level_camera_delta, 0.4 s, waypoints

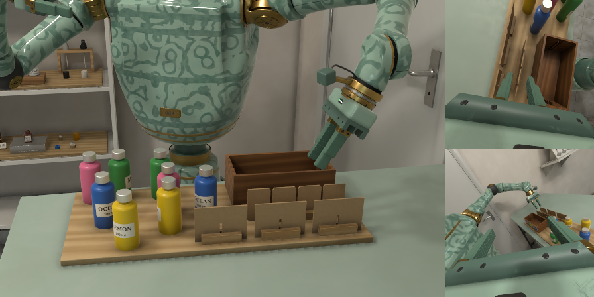R -290 144 1151, 95 18 -25, -28 19 -94, 110. L 175 384 907, -49 87 -7, -14 0 99, 30. Base. Camera 1370, 0 38 93, 100 -1 0

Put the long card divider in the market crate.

L490561502499499498500 B500500500
